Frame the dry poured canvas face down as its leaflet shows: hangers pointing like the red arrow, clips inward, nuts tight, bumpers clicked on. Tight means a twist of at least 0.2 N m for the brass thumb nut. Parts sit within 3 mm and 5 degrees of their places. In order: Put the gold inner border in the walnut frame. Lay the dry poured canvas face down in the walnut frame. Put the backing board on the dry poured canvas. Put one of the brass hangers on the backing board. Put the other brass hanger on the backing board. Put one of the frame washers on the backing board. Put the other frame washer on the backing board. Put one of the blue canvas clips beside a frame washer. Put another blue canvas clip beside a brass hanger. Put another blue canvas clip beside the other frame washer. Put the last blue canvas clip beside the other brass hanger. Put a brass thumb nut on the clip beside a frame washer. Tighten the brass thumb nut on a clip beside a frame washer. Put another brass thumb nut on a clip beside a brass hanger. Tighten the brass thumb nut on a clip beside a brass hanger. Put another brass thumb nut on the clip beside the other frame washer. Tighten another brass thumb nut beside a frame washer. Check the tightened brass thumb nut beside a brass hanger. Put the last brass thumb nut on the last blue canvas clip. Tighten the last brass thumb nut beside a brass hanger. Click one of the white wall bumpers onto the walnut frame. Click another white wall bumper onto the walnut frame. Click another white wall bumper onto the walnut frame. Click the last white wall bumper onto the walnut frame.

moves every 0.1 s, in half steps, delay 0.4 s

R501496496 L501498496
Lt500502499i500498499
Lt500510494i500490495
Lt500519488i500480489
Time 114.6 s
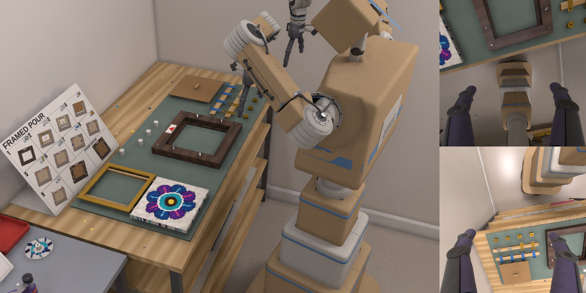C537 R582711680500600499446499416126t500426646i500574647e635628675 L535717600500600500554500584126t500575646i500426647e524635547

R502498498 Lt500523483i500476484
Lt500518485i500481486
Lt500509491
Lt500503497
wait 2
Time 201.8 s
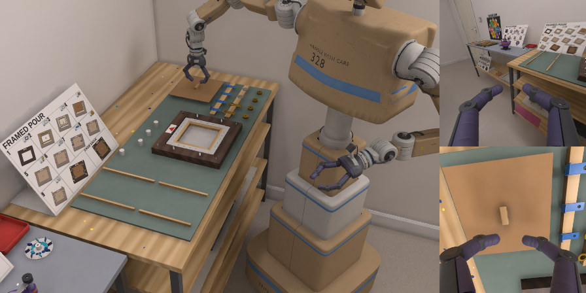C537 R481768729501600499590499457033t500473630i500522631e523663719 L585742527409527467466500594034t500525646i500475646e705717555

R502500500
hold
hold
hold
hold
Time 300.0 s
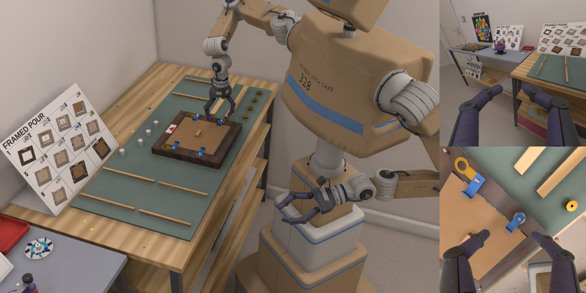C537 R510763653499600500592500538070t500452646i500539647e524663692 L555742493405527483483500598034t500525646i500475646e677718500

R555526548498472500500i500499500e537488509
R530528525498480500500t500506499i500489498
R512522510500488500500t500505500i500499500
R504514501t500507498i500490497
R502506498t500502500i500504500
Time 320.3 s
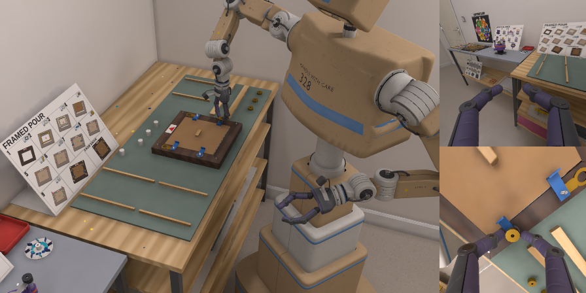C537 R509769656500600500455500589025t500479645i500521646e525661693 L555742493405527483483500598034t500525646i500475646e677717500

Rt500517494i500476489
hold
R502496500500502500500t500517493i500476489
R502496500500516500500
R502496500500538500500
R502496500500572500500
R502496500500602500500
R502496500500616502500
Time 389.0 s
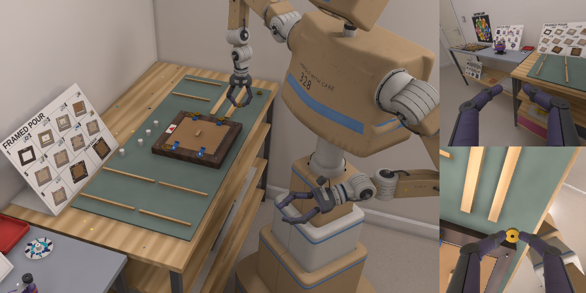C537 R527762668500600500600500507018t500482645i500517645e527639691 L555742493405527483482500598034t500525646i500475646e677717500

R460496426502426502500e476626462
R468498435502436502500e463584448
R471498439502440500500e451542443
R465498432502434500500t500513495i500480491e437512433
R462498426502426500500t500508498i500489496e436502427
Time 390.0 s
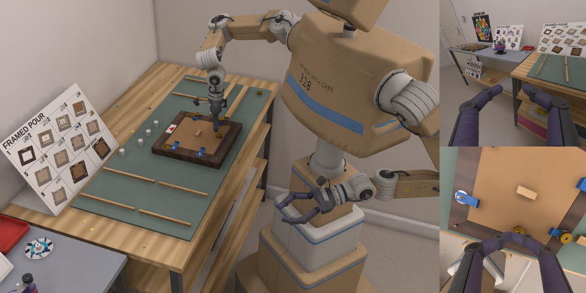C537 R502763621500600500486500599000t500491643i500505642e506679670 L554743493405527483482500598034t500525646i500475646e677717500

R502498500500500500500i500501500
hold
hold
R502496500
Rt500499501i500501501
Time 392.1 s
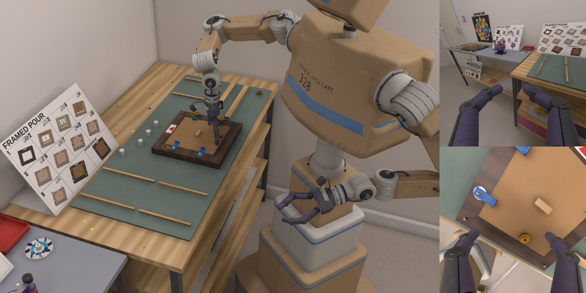C537 R502762622504600501476500597109t500437646i500562647e505676670 L555742493405527483483500598034t500525646i500475646e677717500

R506518507t500507500i500489498e493504487
R505514503502498498500t500508500i500489493e497502495
R502506502t500508500i500488487e494496491
R502502500t500508498i500488486
Rt500508495i500489490
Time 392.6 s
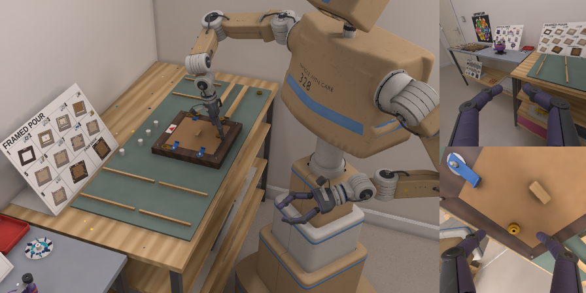C537 R506766629521597507466500594083t500447646i500547647e503674668 L554742493405527483483500598034t500525646i500475646e677718500

Rt500508492i500491496
Rt500509489i500497499
Rt500511489i500497500
Rt500509492
Rt500507496
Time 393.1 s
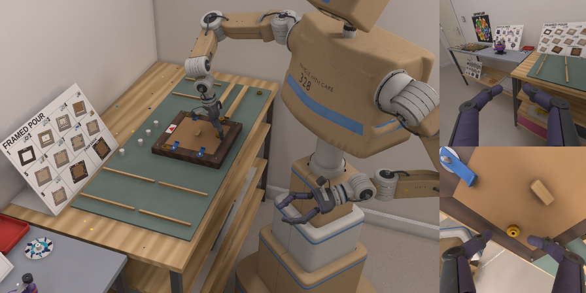C537 R506767629521597507466500594052t500460641i500528631e503674667 L555743493405527483483500598034t500525646i500475646e677717500

R504496501t500503500i500499499
Rt500496504i500494498
Rt500499500i500499500
Rt500503498
hold
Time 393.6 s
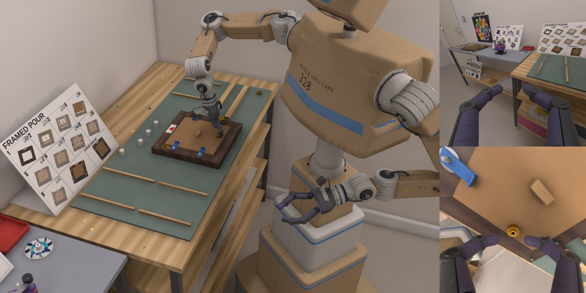C537 R506767629521597507466500594036t500472630i500526631e503674667 L555742493405527483483500598034t500525646i500475646e677717500

hold
R504504499500498500500i500501500
R506512501500494500500
R507522503500490500500e493502487
R507530503500490502500
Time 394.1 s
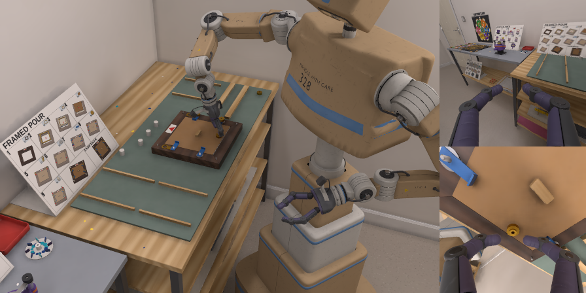C537 R506767629521597507466500594033t500474630i500524631e503674668 L555742493405527483483500598034t500525646i500475646e677717500

R506524501500492502500
R506514501
R504506501
hold
hold
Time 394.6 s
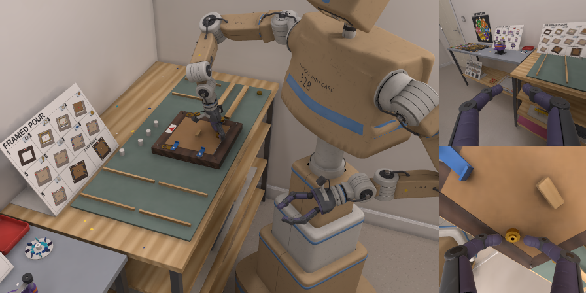C537 R507773629521597509460500592033t500475630i500525631e502675666 L555743493405527483483500598034t500525646i500475646e677718500

Rt500505500i500495500
hold
Ri500495500
Rt500502500i500495500
Rt500502500i500495500
Rt500502500i500495500
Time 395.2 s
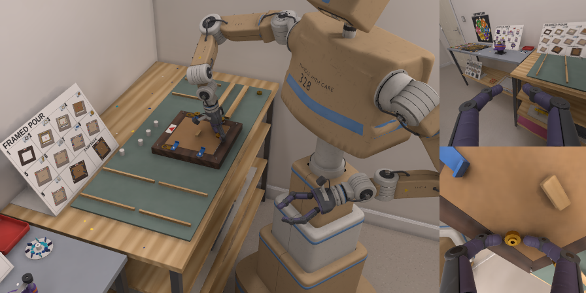C537 R507775630520597509459500591032t500476630i500524631e502676665 L555742493405527483483500598034t500525646i500475646e677718500

Rt500499500i500498499
Rt500501498i500496497
R502492498t500502498i500495497
R502474500t500503498
R502456500t500504499i500495499
R504450499e497470507
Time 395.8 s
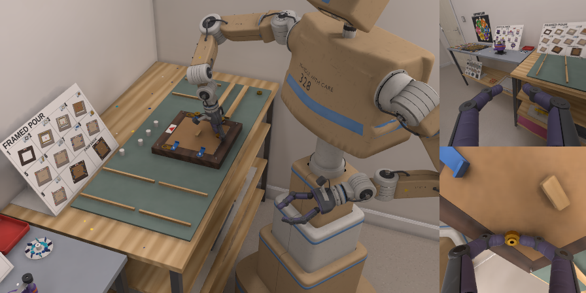C537 R507775630520597509459500591021t500479630i500517631e502676665 L555742493405527483483500598034t500525646i500475646e677718500

R504454499t500504499e494468501
R502464500t500504499i500494498e496476501
R502476500i500493497e498484502
R502486500e498490498
R504492499e498490498
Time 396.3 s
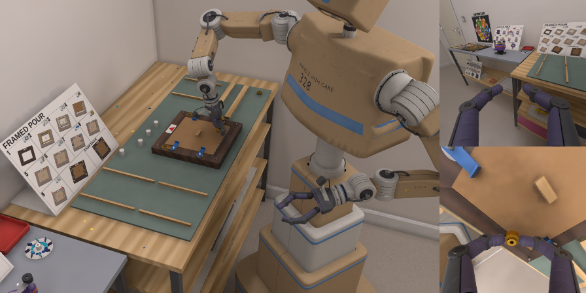C537 R507766629520598509459500591020t500480630i500517631e502672667 L555742493405527483483500598034t500525646i500475646e677717500

hold
hold
R499490486500498500500 L495498513479512498500t500504500i500497500
R494482469498494502500e485484475 L486496529454526497500i500496500
R490476451497490505500e477474460 L476494544432538498500
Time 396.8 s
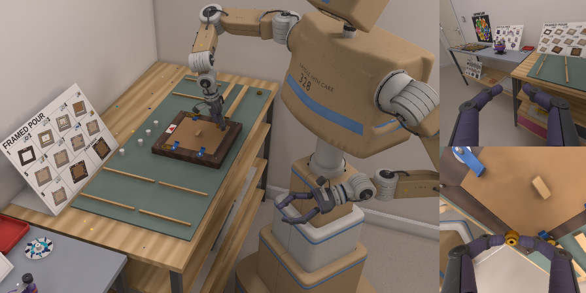C537 R507762629520598509459500591019t500480630i500516631e501667667 L555742493405527483483500598034t500525646i500475646e677717500

R490472441495488505500e476472452 L470494553416546499500
R489468435495486507500t500505498e480476453 L467494558407550503500
R489468437495486507500e482478451 L467494560408550509500
R489468437493486506500e482472451 L467494560407548513500
R487468437493486506500e486468450 L467494560408546517500
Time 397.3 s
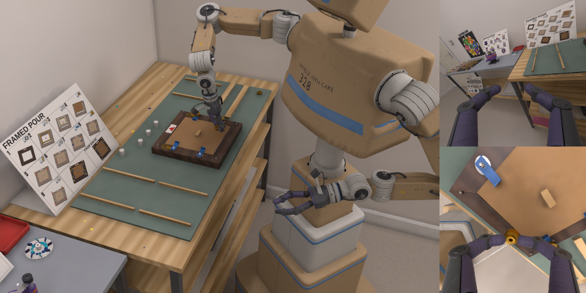C537 R505759622518598509454500589018t500480630i500515630e499664662 L550742500403524494503537593041t500529646i500471646e675719497

R487468435495486507500 L465492560409546523500e448518466
R487470435495486507500 L466492562408546529500e442522465
R487470437493488506500 L467494560411544533500
R487466435493488506500e496462450 L465492560412542537500
R489468437495486507500e499458443 L465494560415538542500
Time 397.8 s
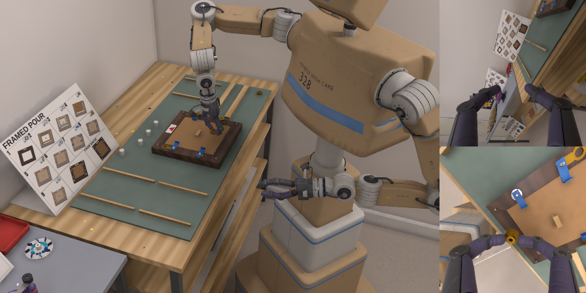C537 R501750603510599505442502581018t500481631i500515630e493656646 L540740519404517521521597516042t500529646i500471646e661723488

R487468437495486507500e501466447 L465494560416538548500
R492476451495490505500 L467494560421536551500
R494480462495492505500 L463492561421534555500
R495486476496494503500 L462494561422532559500
R497490486498496502500 L461496559427530560500
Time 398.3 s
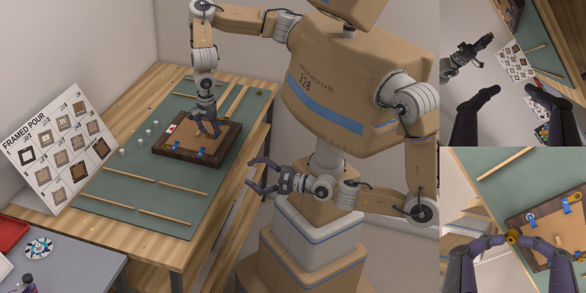C537 R497744587505600502433502574018t500481631i500515630e492650635 L531740534410510542484582445042t500529646i500471646e648726483

R500492492 L455496560433528563500
R501494496 L452496563441524559500
R502496498 L455498558464514534500
L458498552488506511500
L469498539
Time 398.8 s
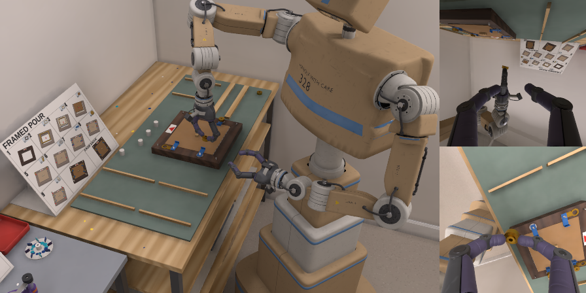C537 R495740579502600499429502570018t500481631i500515630e492647628 L520739551423502563437507423042t500529646i500471646e626726480

L481496524
L490496512
L497496505
Rt500505497i500495499 L500498500
hold
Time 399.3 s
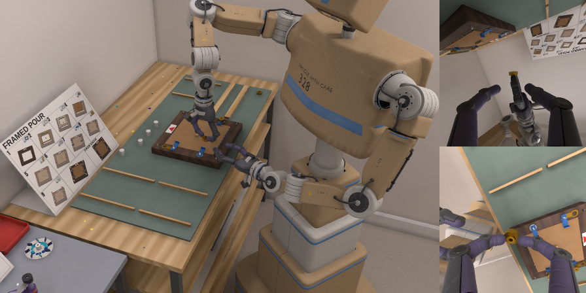C537 R495740579501600499429502570018t500481631i500515630e493647628 L509739565429499571431478431042t500529646i500471646e608724487

hold
hold
L495498507t500499500i500502500
L485500515502500498500t500495499i500508498
L475500526504500497500t500499500i500502500
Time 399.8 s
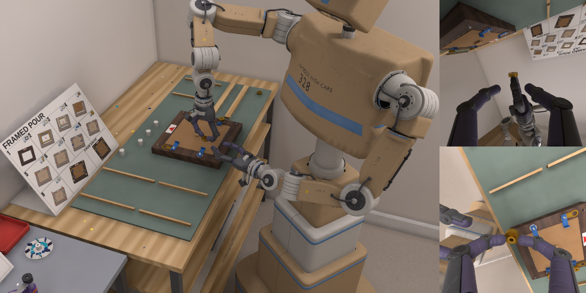C537 R495740579501600499429502570018t500481630i500516631e493647628 L508739566429500570431478431042t500529646i500471646e606724489

L470502531505500497500t500496499i500506499
L466500534t500501501i500498501
L468498531500498498500i500498501
Ri500494497 L477498525t500502501
L485498517
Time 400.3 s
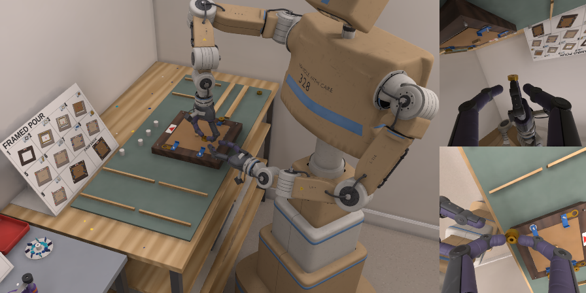C537 R495740579501600499429502570018t500481630i500516631e493647628 L504739570429499570431480430035t500526645i500475646e603723493

L492496510
L497496507
hold
L502498500
hold
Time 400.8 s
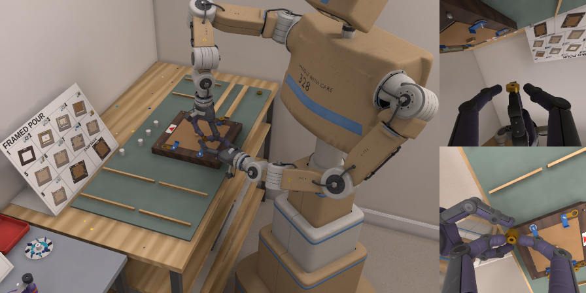C537 R495740579501600499429502570018t500481630i500516631e493647628 L496740577429500570431481430037t500527646i500474647e595720502

Lt500488500i500512500
hold
Lt500489500i500512500
Lt500498499i500504499
Lt500495497i500509496
Lt500494497i500511495
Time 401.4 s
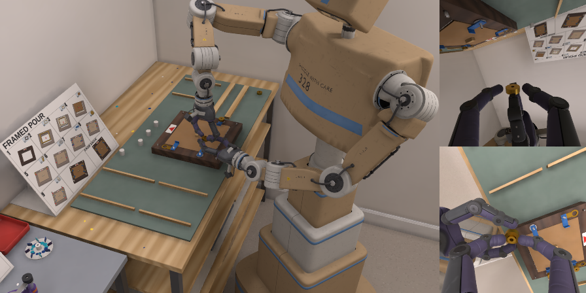C537 R495740579501600499429502570018t500481630i500516631e493647628 L496740577428500570431481430027t500521646i500478647e594720503

Lt500491497i500512496
hold
Lt500491497
L504496499i500512496
hold
Rt500502499i500497499 Lt500488495i500517493
Rt500501500i500499500 Lt500486495i500520492
Rt500498500i500502500
Rt500496500i500505500
Rt500492501i500509500
Rt500496500
Ri500504499
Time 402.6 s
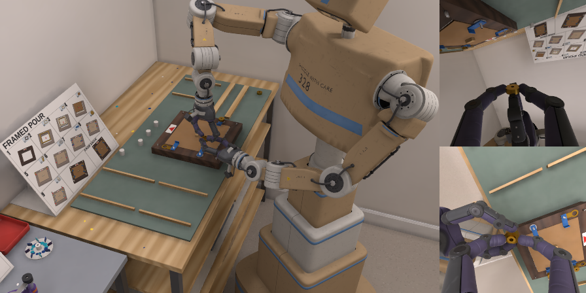C537 R495740579501600499429502570019t500481630i500516632e493647628 L496740577428500570431481430019t500517646i500482647e594720503

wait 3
R504496499t500497500i500503500
R504492499
R502474500
R502450500
R496424501e514440507
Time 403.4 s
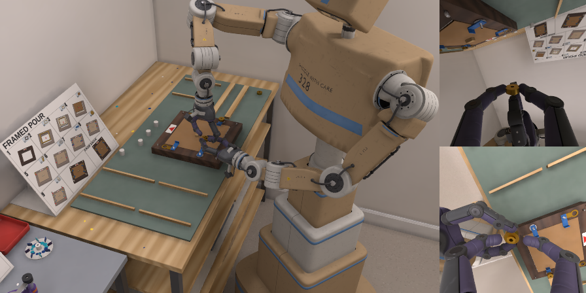C537 R495740579501600499429502570032t500475630i500524631e493647628 L496740577428500570431481430019t500517646i500482647e594720503

R482398504502500502500e524414507
R473398506e529418504 L504496499509500492500
R471418506502500502500 L502496498524500479500e494496499
R478450504 L502496498541502463500
L501494496557502448500e496496499
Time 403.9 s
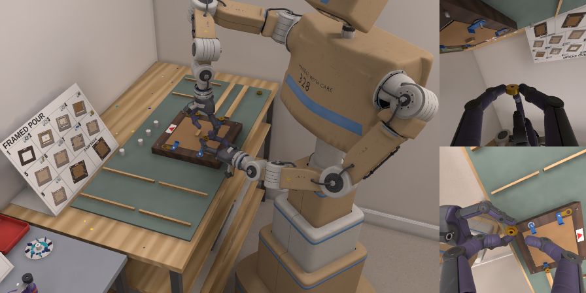C537 R493728579501600499429502570038t500472630i500527631e496635630 L496740577428500570431481430019t500517646i500482647e594720503

R502494500 L501494496567502437500e495498497
R504496499 L501492496570500434500e496498499
L503494495571502436500e498498500
L503492495571502436500e496498501
L501494496570504434500e496498501
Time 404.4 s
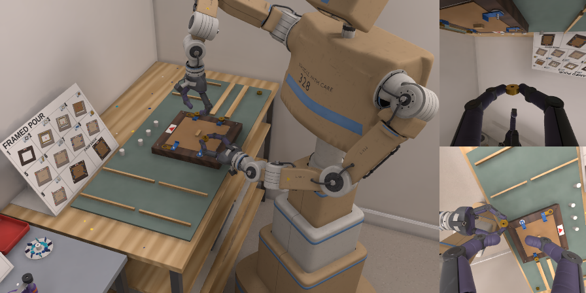C537 R488713580500600500429500570038t500472630i500527631e499627631 L496740577429499570431520430019t500517646i500482647e594720503

L501492496570504434500e496496501
L503492495572504434500e496498501
L503492495571504436500e496498501
L503496495570504434500e496498503
L501494496569504437500e496498503
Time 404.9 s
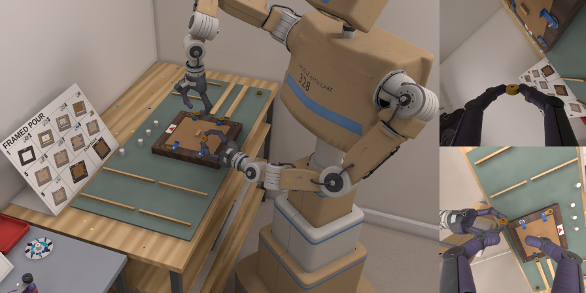C537 R488713580500600500429500570038t500472630i500527631e499627631 L495738576429497570465588468019t500517646i500482647e593720503

L502494498571506436500e496498501
L502494498571506436500e496498501
L501492496570506434500e496496501
L503492495570508434500e498496502
L503494495564506442500e496498501
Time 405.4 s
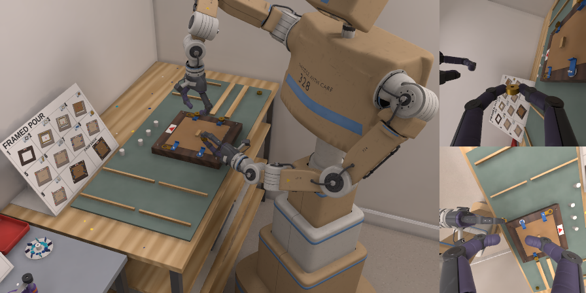C537 R488713580500600500429500570038t500472630i500527631e499626631 L495737575429494570524592532019t500517646i500482647e594719503

L504496497550506455500
L502494498536504468500
L504494497524502479500e496498501
L504496499514502487500
L504496499507502493500
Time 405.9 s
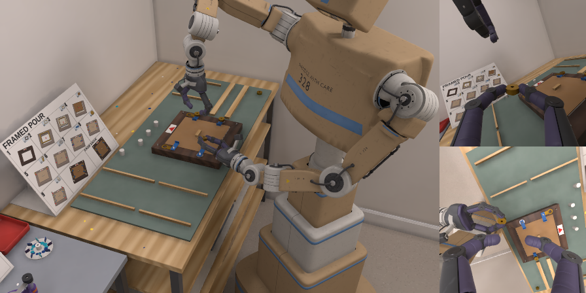C537 R488713580500600500429500570038t500472630i500527631e499627631 L494737574429492570567524570019t500517646i500482647e593719503

L502496500504500497500
hold
hold
L504498499500500500500
hold
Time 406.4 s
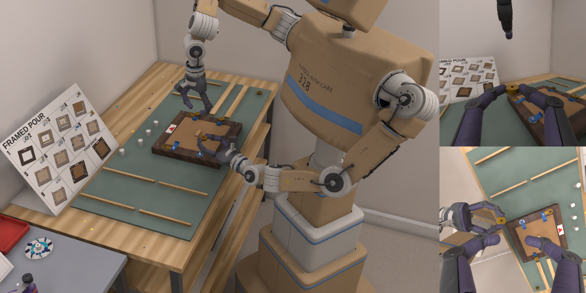C537 R488713580500600500429500570038t500472630i500527631e499627631 L494736574429492570570502571019t500517646i500482647e593719503

Rt500498502i500502502
Rt500489510i500512510
Rt500475515i500529516
Rt500461513i500535514
Ri500530507
Rt500480500i500520500
Rt500491499
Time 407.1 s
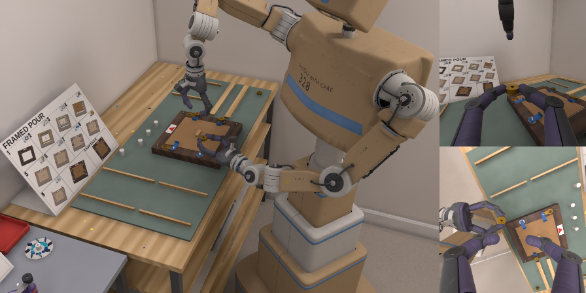C537 R488713580500600500429500570045t500469634i500530634e499627631 L494736574429491570570501571019t500517646i500482647e593719503

hold
hold
R509504494t500512500i500488500
R516514489
R521522483t500511499i500489499
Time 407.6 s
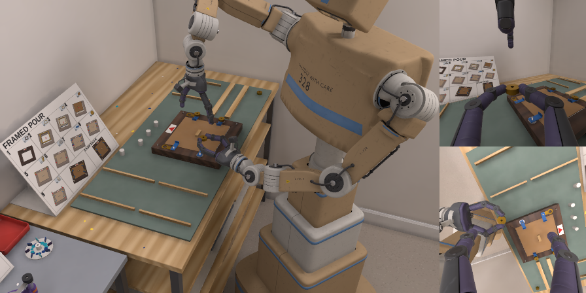C537 R488713580500600500429500570126t500427646i500572647e499627631 L494736574429491570570501571019t500517646i500482647e593719503

R522530479t500507499i500490499
R521536481t500506500i500489500
R518538488t500506500i500488500
R513534493t500506500i500487500
R507526496t500507500i500488500
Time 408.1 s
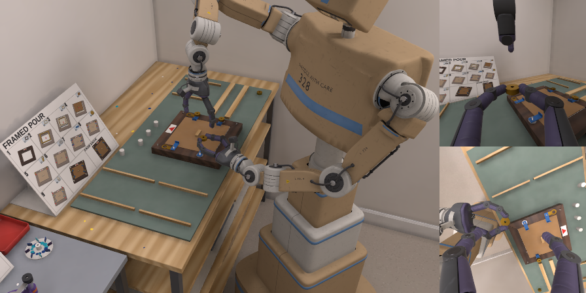C537 R491718577500600500429500570102t500440646i500558646e498629627 L494736574429491570570501571019t500517646i500482647e593719503

R504516497t500508500i500488500
R504508499t500508500i500488500
R504502499t500508500i500488500
R504500499t500508500i500494500
Rt500509500i500495500
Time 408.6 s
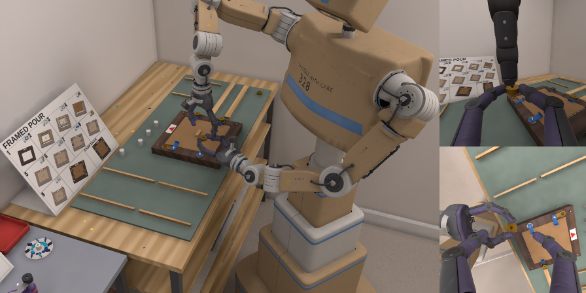C537 R493726575500600500429500570076t500449646i500542646e496634624 L494736574429491570570501571019t500517646i500482647e593719503

Rt500511500i500496500
Rt500512500
Rt500503499i500494499
Rt500504500i500499500
R502498500t500504499i500494499
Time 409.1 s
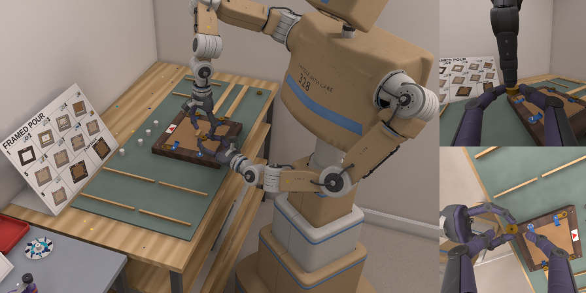C537 R493727575500600500429500570051t500462646i500530647e496635624 L494736574429491570570501571019t500517646i500482647e593719503

R504504499t500503500i500502500
R506514499
R506522499
R506526499500502500500
R504522499
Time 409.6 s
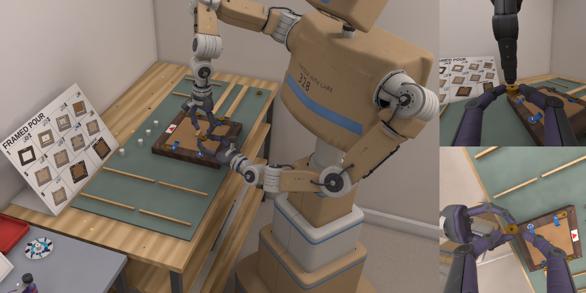C537 R493728575500600500429500570035t500472646i500524646e496635624 L494736574429491570570501571019t500517646i500482647e593719503

R504514499
R504508499
R504504499
hold
hold
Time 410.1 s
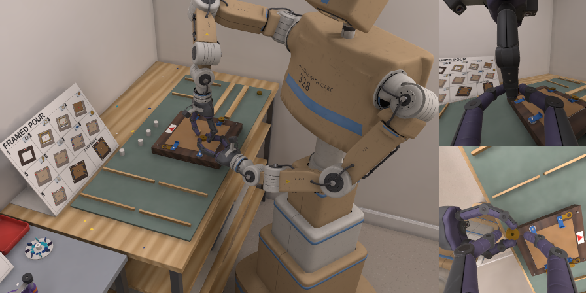C537 R493734575500600500429500571038t500472646i500527646e495639623 L494736574429491570570501571019t500517646i500482647e593719503

Rt500505500i500495500
Rt500511500i500489500
Rt500511500i500489500
Rt500501500i500499500
Rt500504499i500494498
Rt500509496i500486494
